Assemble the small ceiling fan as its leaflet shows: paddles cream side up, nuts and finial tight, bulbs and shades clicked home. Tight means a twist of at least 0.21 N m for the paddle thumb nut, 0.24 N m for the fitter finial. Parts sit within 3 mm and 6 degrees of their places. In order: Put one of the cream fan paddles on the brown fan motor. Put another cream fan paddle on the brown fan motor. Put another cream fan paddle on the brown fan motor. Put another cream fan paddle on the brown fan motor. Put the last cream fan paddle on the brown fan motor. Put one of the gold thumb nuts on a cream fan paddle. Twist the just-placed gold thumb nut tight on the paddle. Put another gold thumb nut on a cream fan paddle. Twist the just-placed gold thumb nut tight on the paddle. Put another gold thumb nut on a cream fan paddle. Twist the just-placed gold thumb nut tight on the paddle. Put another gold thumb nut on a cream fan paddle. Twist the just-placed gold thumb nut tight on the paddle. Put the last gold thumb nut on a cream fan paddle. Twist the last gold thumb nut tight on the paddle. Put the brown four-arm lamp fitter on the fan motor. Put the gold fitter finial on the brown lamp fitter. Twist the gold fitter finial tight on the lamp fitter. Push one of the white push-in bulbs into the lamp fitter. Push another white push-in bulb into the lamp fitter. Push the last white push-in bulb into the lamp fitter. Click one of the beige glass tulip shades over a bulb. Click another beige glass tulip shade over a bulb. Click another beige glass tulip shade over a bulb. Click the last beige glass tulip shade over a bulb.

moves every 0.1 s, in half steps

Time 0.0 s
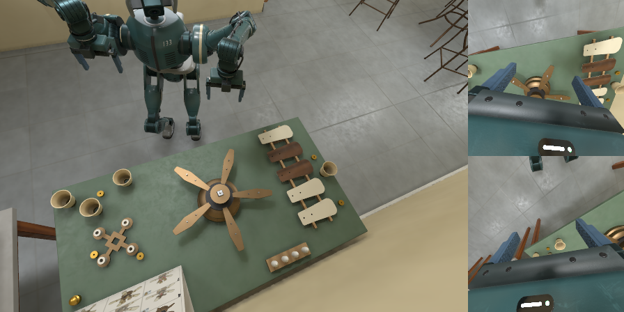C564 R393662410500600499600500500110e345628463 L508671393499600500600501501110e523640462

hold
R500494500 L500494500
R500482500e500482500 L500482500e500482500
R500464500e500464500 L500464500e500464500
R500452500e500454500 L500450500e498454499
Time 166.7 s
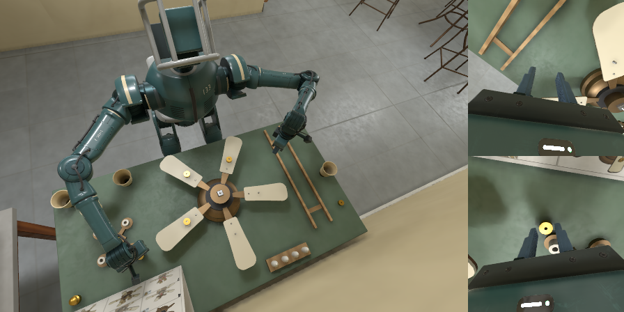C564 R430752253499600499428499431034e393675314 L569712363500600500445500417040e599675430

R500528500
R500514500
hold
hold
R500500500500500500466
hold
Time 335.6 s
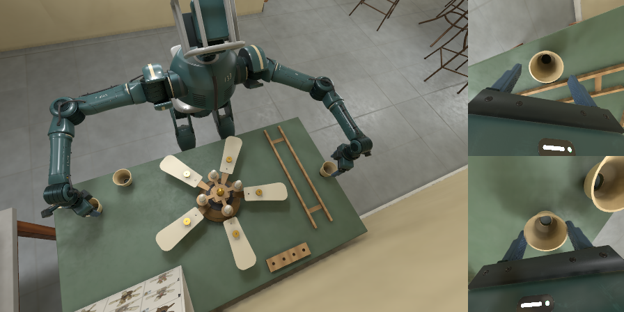C564 R377742298500600500423500564074e366679372 L644733354501600500482500402091e615677424

R503474499
R515466500
R533462499
R564460499
R591458499
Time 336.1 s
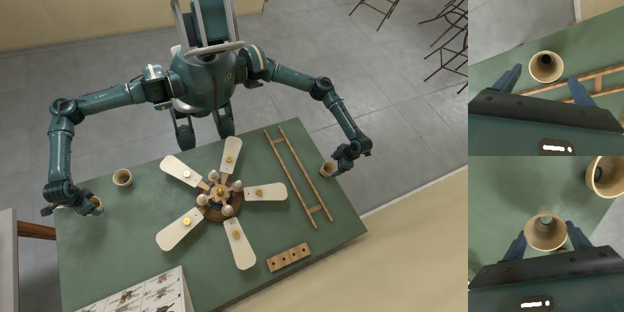C564 R384733298500600500423500564074e367677371 L644732354501600500482500402091e615677424

R613456500
R626454501
R633450499
R631448499
R628444500
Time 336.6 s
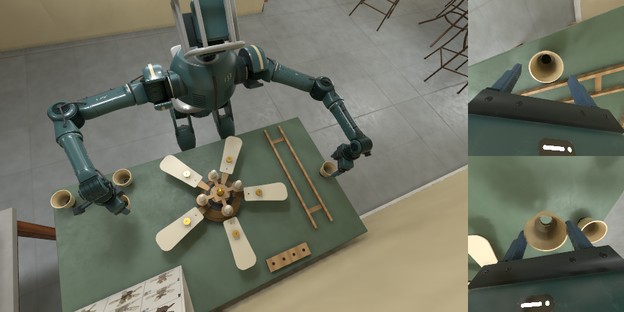C564 R416721297499600500423500564074e374669359 L644732354501600500482500402091e615677424

R628440500501502498500
R628438500
R626438499e574446447
R624438498e581446452
R624438498e590448456
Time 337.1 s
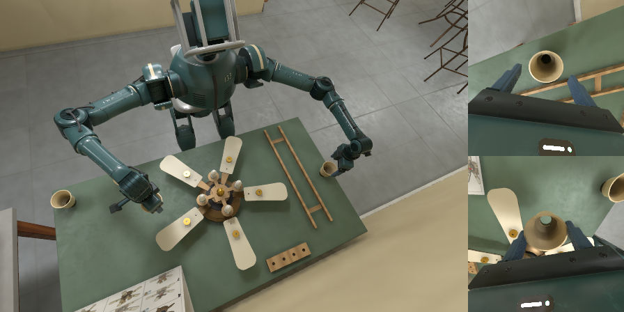C564 R450704297500600500424500564074e393656345 L644732354501600500482500402091e615676424

R626440499e597454460
R626442499e605456466
R631450499500502500500
R631462499
R635474498
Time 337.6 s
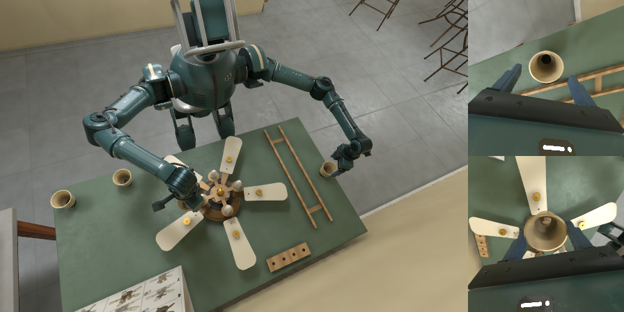C564 R483690296499600501424499565074e421646336 L644733354501600500482500402091e615676424

R637482499
R626488499
R607492499
R576494499
R548496499
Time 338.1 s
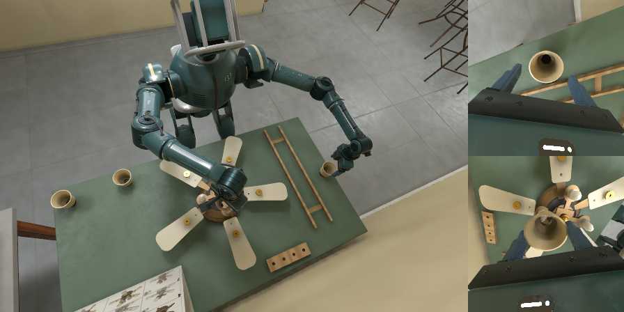C564 R514687296499600501424499565074e452646336 L644733354501600500482500402091e615676424

R520498498
hold
hold
hold
hold
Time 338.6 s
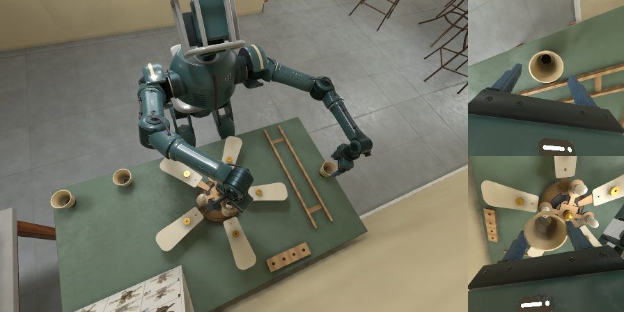C564 R516687296500600500424500565074e455646337 L644732354501600500482500402091e615676424

R501506498
R499514497
R499530497498502499500
R499542497
R500548500500500500500
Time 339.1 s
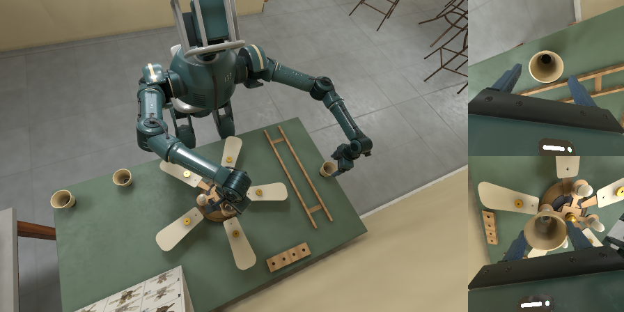C564 R516694295500600499425501566074e453648336 L644732354501600500482500402091e615676424

R500550500
R500544500
R500538500
R500524500
R500514500
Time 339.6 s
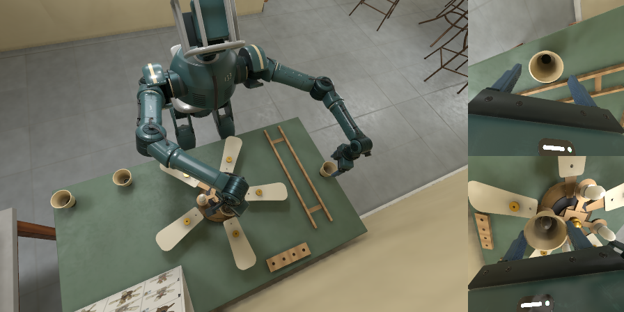C564 R516704295500600499424500565074e452652334 L644733354501600500482500402091e615676424

hold
hold
hold
R500506500
R500512500
R500516500
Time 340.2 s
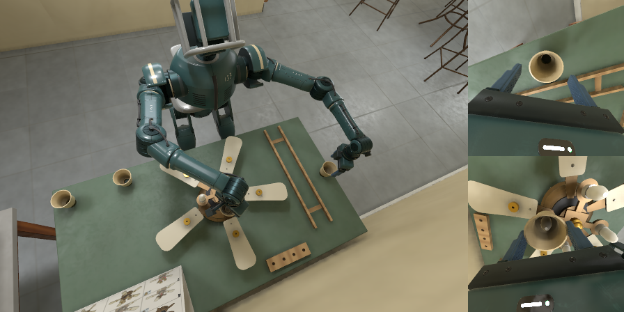C564 R516705295500600499424500565074e452653333 L644732354501600500482500402091e615676424

R500514500
R499516502
R500516500
R500518500
R500524500
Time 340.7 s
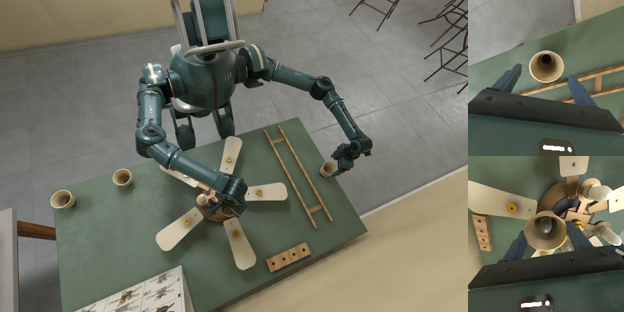C564 R516707295500600499424501566074e451654333 L644732354501600500482500402091e615676424

R500528500
hold
R501528498
R500526500
R500520500
R500510500
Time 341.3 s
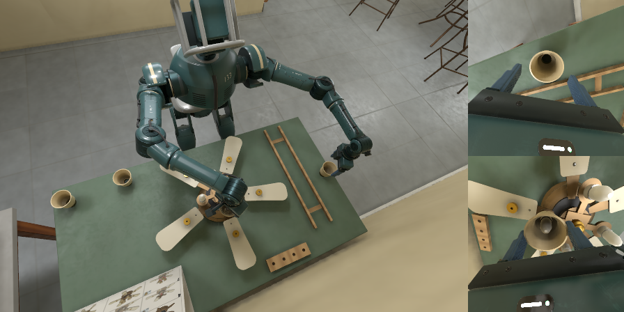C564 R516708295500600499424501565074e451654333 L644732354501600500482500402091e615676424

R500504500
R500496500
hold
hold
hold
R500500500500500500500
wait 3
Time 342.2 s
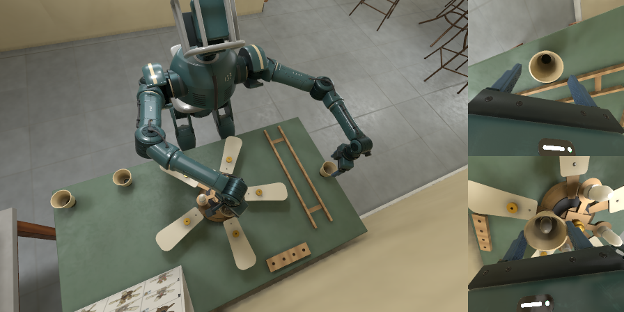C564 R516708295500600499424501565074e451654333 L644732354501600500482500402091e615676424

R500500500500500500514
hold
hold
hold
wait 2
R500494500 L500510500
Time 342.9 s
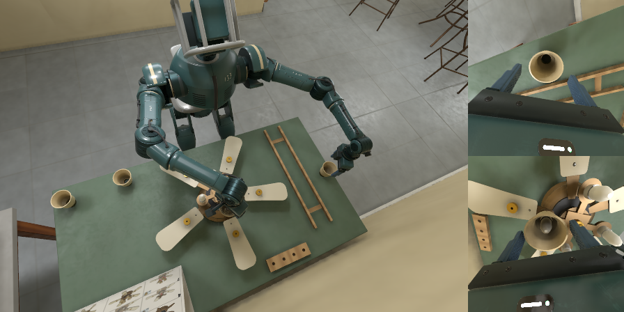C564 R516708295500600499424501565088e451654333 L644732354501600500482500402091e615676424

R500486500502500501500 L500520500
R500478500 L500536500
R497472501 L500546500
R488462502 L500542500
R475456507500500500503 L500528500500500500460
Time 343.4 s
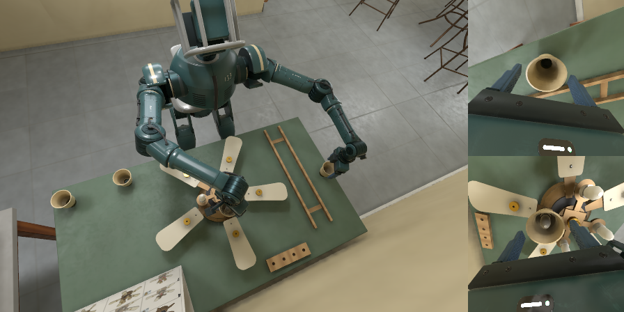C564 R515701295500600500424500565088e451652334 L644741354501600500482500402091e615680424

R451460514 L500514500500500500460
R428470522 L500504500500500500460
R403490529 L500500500500500500460
R386510534 L500498500500500500490
R378532538 L500498500500500500490
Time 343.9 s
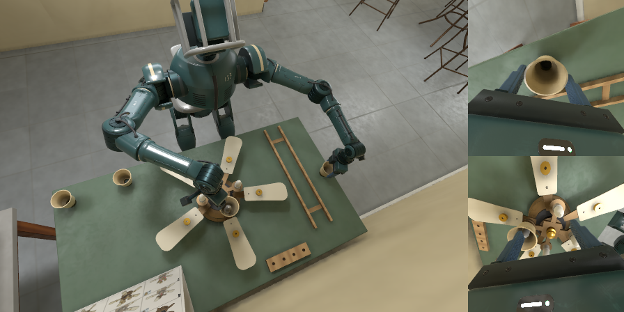C564 R495696302500600499424501565091e427647334 L644743354500600500482500402075e615681423

R378544538 L500498500500500500490
R375550539501498503500
R373550538
R375548539
R373548538e387544563
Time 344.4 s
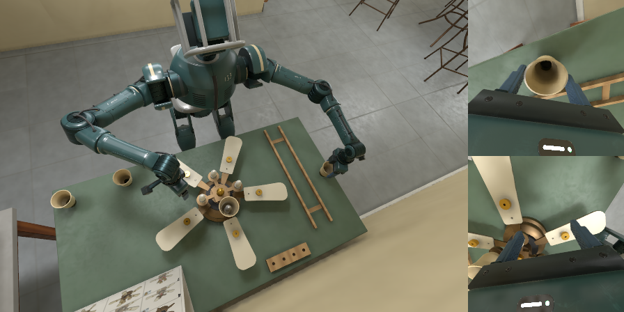C564 R463708312500600499424501565091e394656343 L644743354500600500482500402075e615681423

R375548539
R375550539
R375550539502498501500
R373550538
R373550538
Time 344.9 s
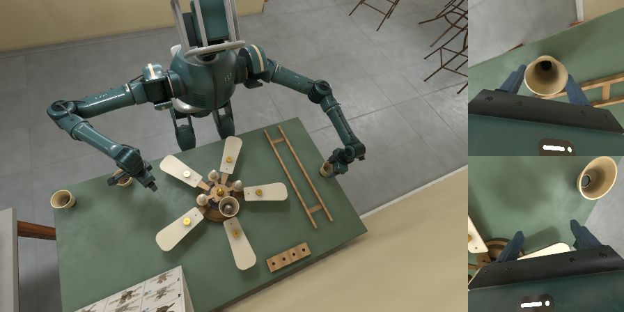C564 R430721322500600500423501564091e369673366 L644743354500600500482500402075e615681423

R378546538
R388540533
R404532527499498502500e477554590
R429524520e491544562
R455514514e497528538
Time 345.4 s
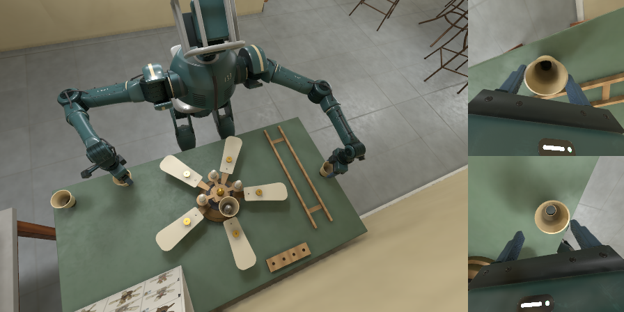C564 R404731331500600500423501563091e361689391 L644743354500600500482500402075e615681423

R479506504e497506518
Re498498506
hold
hold
R500500500 L498496499
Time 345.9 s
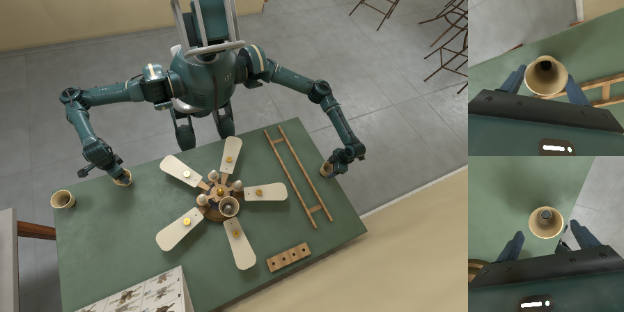C564 R401732331500600500423500563091e360690393 L644743354500600500482500402075e615681423

L498492499
L500482500
L498476499
L487468495
L472462490
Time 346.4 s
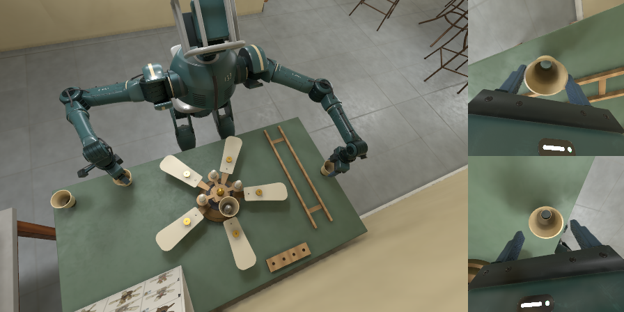C564 R401732331500600500423500563091e360690393 L642737353501600500482500402075e615679424

L444454483
Re500500500 L419452477e500476504
L396448469e497474492
L384446466e493478486
L377444463500502500500e488478471
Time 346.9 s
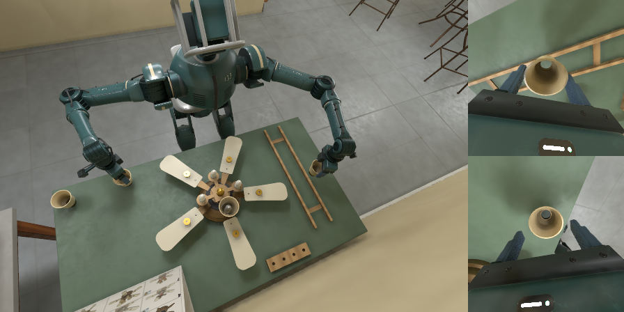C564 R401732331500600500423500563091e360690393 L618724346501600500482500402075e615674423

L377444463e483474463
L377444463
L376446465
L376444465499502502500
L377444463e459472437
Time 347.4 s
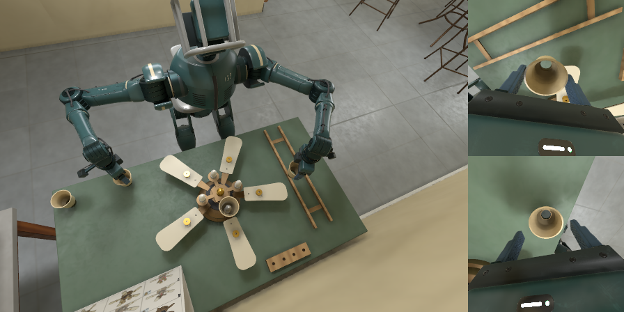C564 R401732331500600500423500563091e360690393 L585709337501600499481500402075e609668410

L377444463e451464436
L377444463e443466435
L378444466e436466436
L376444465e425462436
L374448464500502500500e415464438
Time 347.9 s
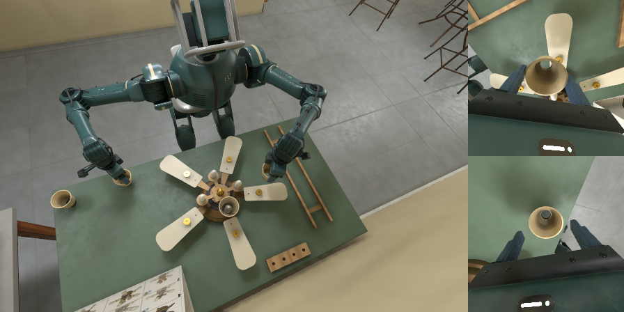C564 R401732332500600500423500563091e360690393 L552695329501600500481500402075e592658393

L378454464e409470442
L388464468e412474452
L403478472499500502500
L431490479
L456498486
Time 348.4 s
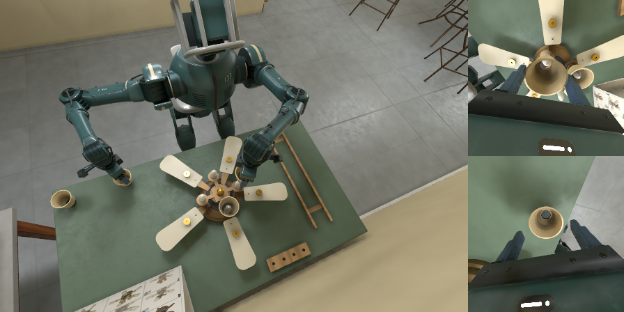C564 R401732331500600500423500563091e360690393 L527688322500600500480500402075e571653382

L479500493
hold
hold
hold
L502506501500502500500
L501516503
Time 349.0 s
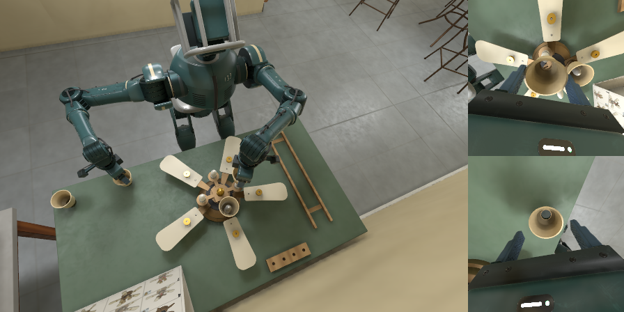C564 R401732331500600500423500563091e360690393 L526689321500600499480500402075e569653381

L501530503
L502540501
L500548500
L500550500
L500546500e509516499
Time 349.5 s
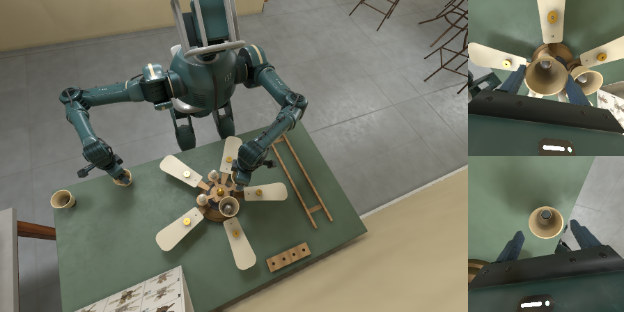C564 R401732331500600500423500563091e360690393 L526700322500600500479500402075e572659380

L502538501
L500524500
L500514500
hold
hold
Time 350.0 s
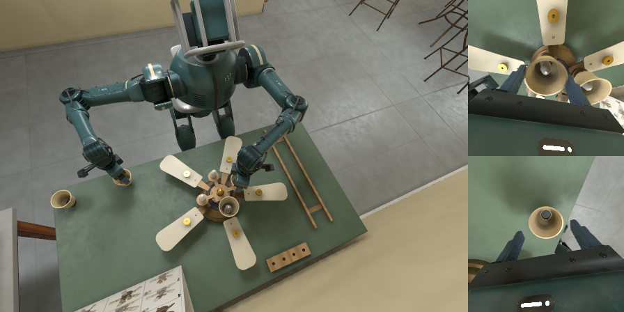C564 R401732331500600500423500563091e360690393 L526706322500600500479500402075e573661380

hold
L500504500
L500512500
L500516500
L500516500
L500516500
